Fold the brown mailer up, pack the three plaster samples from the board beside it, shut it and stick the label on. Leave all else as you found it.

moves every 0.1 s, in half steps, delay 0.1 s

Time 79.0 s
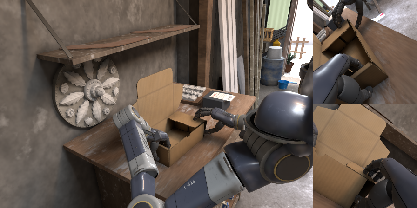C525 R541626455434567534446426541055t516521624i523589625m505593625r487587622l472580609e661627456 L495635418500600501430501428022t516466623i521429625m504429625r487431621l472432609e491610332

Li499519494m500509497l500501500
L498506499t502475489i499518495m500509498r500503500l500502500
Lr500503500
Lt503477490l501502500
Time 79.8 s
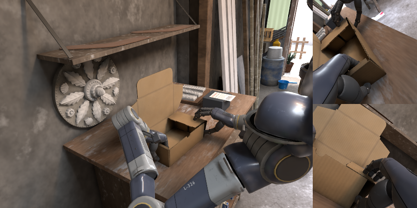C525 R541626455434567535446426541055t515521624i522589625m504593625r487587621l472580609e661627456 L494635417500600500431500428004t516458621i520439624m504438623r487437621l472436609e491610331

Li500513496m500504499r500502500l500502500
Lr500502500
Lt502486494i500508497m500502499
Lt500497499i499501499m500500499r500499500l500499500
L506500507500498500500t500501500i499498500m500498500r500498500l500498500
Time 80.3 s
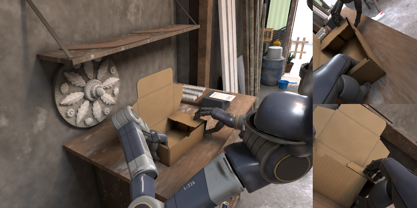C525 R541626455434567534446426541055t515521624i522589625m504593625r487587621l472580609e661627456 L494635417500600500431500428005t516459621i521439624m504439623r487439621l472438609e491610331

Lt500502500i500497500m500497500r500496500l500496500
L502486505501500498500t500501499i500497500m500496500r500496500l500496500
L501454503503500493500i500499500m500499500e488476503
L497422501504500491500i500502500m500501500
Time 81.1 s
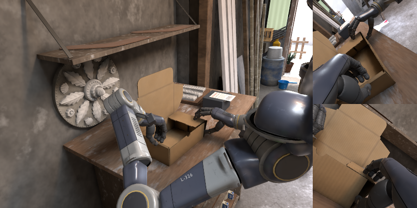C525 R541626455434567534446426541055t516521624i522589625m504593625r487587621l472580609e661627456 L493615416508600504432509428009t515462621i520438624m504437623r487434621l472433609e487601333

L489522489t500509503i500497501m500497502
L499532497t500509503i500496501r500498501e507512490
L502536501t500506502m500498501
L500542500
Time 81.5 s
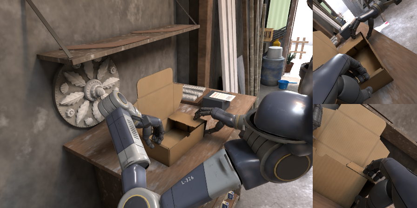C525 R541626455434567534446426541055t516521624i522590625m504593625r487587621l472580609e661627456 L492618415509599506432511428019t515471624i520437623m504436623r487432622l472430609e488603331

L498542499i501494502m500496502
Li501493503m500495503
Li501492504m500494504
Rr500499500 Li501491504m500493504
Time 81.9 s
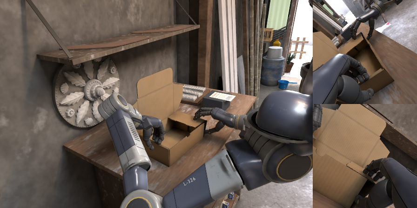C525 R542626455434567534446426541055t516521624i522590625m504594625r487587621l472580609e661627456 L492618415510599507432512428021t515473625i521437623m504436623r487432622l472430609e489604331

R498520510495502487500 L498538499i501490504m500492504
R494512508488500477500t500494500i499492501m500491500r501500500l500504501 L498536499i501490504m499492505
R491504505483496469500t499486501i499497501m500495500r500502500l500510500 L498534499i501490504
R491500501481494464500t499483500i499501500m500497500r500503500l500510499 Li501489503m499492504
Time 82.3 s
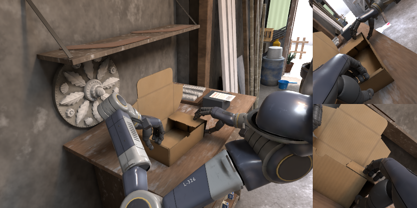C525 R542625455439573531441432544057t516519624i522589625m504593625r488587621l472583610e657628458 L492617414510599507432512427022t515473625i521436625m504435624r487432622l472430609e489604331

R488496497481492464500i499501500l501506499
R487494495483492464500m500496501l500503499 L501536503i501488502
R490494493485488468500t500497500i500501500r500502500l500502499 Lm499492504
R495500502490476476500m501495501 Li502488503
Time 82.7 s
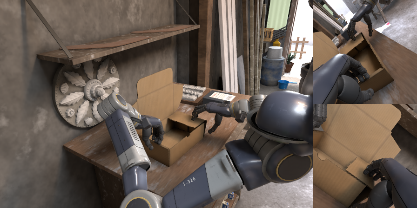C525 R541623453457588518425454547073t515504624i521590625m503594625r487590621l473591609e641630464 L492617414510599507432512428023t515473625i521436625m504434625r487432622l472430609e489604331

R499504513496468483500m502493501r500501500 Li502487503m499492504
R503504519497466486500m502493501 Lm499492504
R500506520497466486500m502493501 Li502487502m499492504
R501506518499468487500m501493501 Li502486502
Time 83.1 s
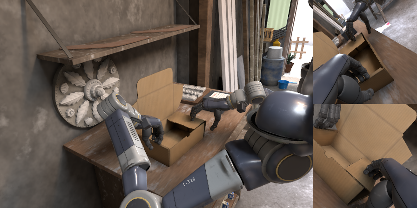C525 R541621455464593506411464527074t515503624i521591625m504592625r487591622l473589609e647621472 L492617414510599507432512428023t515473625i521435625m504433625r487432622l472430609e489604331

R501506518497468486500
R499506517497466486500m501494501 Lm499491504
R499506517497466486500m501494502 Li500499500
R499506517497466486500m500494502 Li499509498
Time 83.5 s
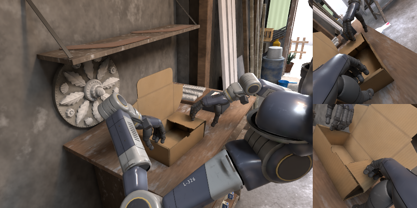C525 R543620457470595498405470504073t515503624i521591625m505591625r487591622l473589609e651611478 L492618415509599507432511428028t515473625i523423627m504436622r487432622l472430609e489604331

R497508516498466488500t500507500i500494500m500491501r500493500l500497500 Li498510498m500487507
R494510515498464495500t500511500m499489500r500489500
R489512515498462499500t500504500i500494500m500495500r500495500l499498500 L496530498m500486508
R487512514497462501500t500504500i500494500m500495501r500496500l499502499 Li500503500
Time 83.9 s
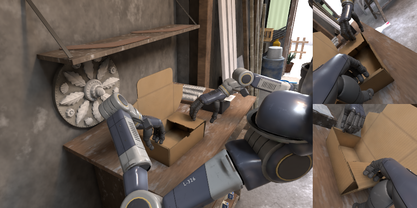C525 R542620460472596491406471483061t515510624i521586625m504587624r487583622l474583611e651607480 L492618415509599507432511428024t515473625i521431626m504436622r487432622l472430609e489604331

R486510513498462504500t500503500m500495501l499503498 Lm499485508
R484510513498462504500m500496502l499503498 Li500503499m499484508
R484510513498462504500t501504499i500497500m500500501l499508498
R484510513498462504500t501510499i500494500m500499502
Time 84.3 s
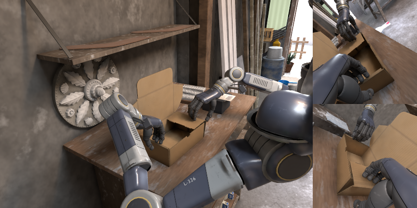C525 R540620462471594481418465455051t515514624i521580625m504579623r487581622l473584611e645609481 L492618415509599507432511428023t515473625i521433625m504436623r487432622l472430609e489604331

R480510507498462504500t500499500i500500501m500501502l499505499e454492515
R470506498502462501500i500502500l500495500
R462504488507464499500m499503503l500496500
R456506475511470494500t500498500
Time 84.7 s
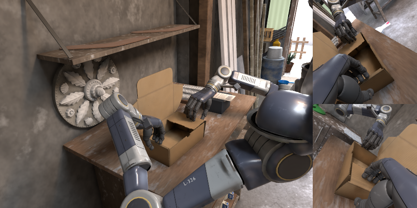C525 R536621462474593474432463437050t515514624i521580625m504579624r487581622l473585610e634607484 L492618415509599507432511428023t515473625i521434625m504435623r487432622l472430609e489604330

R462514473516478487500t500502500i500499500m500501501r500498500l500497499
R476528481524488480500t501507500i500496500m500498500l500496500
R487542490528496479500t501520497i500491499m500495499r500494500l500493500e467458516 Li500501500
R493548497526498481500t501514499i500495500m500497500
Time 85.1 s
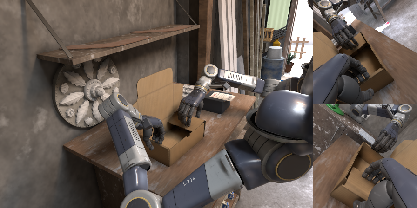C525 R530627458489599487438483424046t515517624i521577625m504579625r487578622l473580609e623599488 L492618415509599507432511428023t515473625i521434625m504435623r487432622l472430609e489604330

R497540501519500486500t500507499i500495499m500498500r500495500l500495500
R500528504513500490500t500504500i500495500m500497501r500496500l500496500
R502518505509500495500t500505499i500494499m500496500r500496500l500496500
R505514509506500496500t500507499i500494500m500496500r500497500l500497500
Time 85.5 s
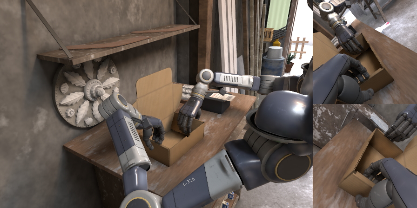C525 R531633459498600497437496423035t516524623i521572625m504576625r487573622l472575609e621597489 L492618415509599507432511428023t515473625i521434625m504435623r487432622l472430609e489604330

R507510509503500497500t500508499i500494499m500496499r500497500l500497500
R507506509t500509499m500496500r500497500l500497500
R507504509503500499500t500509498i500495499m500496499r500496500l500497500
R506504511t501508498i500492499m500496500l500497500 Li500500501
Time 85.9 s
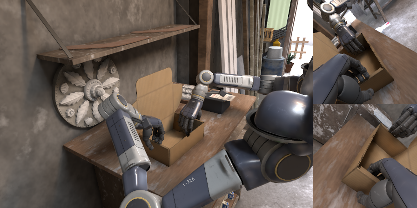C525 R532635461499600499437499423022t516533622i521570625m504571625r487569622l472570609e622597489 L492618415509599507432512428024t515473625i521433625m504434623r487432622l472430609e489604330

R508504512t501508498i500489498m500495499r500497499l500497500 Lm499486508
R512504514t501507498i499487498m500494499r500496499
R510504513t501507498i499486497r500495499l500498500 Lm499487507
Rt501507498i499485497m501493499l500498500 Lm499488507
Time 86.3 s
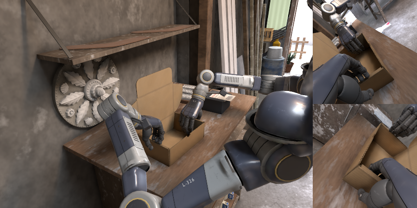C525 R533635461499600499437499422016t516538621i521569625m504569625r487568622l472567609e623597489 L492618415509599508432512428025t515473625i521432626m504433624r487432622l472430609e489604330

R503504508501500498500t501507498i500485496m501493498r501495499 Li500502499
R500504504t501509497i500484496m500492498r501495499l500498500
R501504503t501510497i500484496m500493498l500498500 Lm499488507
R499504502t501512496r500496499l500498500
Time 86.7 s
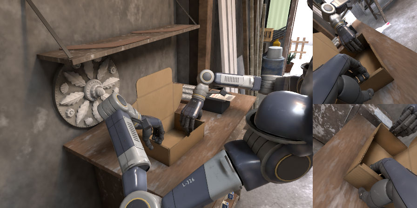C525 R533635461500600499437499423011t516539621i521565625m504565624r488565621l472565609e623597489 L492618415509599508432512428024t515473625i521434625m504434624r487432622l472430609e489604331

R498504499t501514495i499486496m500495499r500497499l500498500
Rt501515494i499487496m500495499l500497500
Rt502516494i500486496 Li500499500
Rt502517493i500486495m500495499l500498500
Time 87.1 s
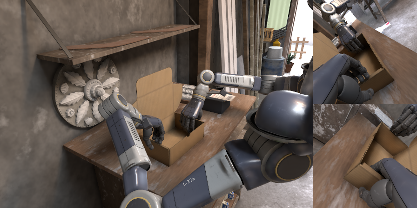C525 R534635462500600500437500423004t516541621i520560624m504561624r488561620l472562609e623597489 L492618415509599508432512428023t515473625i521434625m504435624r487432622l472430609e489604331

Rt502518492i500485495r500499500l501498500
Rt501512495i499491497m500497499l500499500 Lm499485507
R496502498t500502499i500499499m500500499r500501500l500501500
R494502498t500499500i500501500m500502500r500502500l500503500
R493500497t500498500i500503500m500503500r500503500l500504500
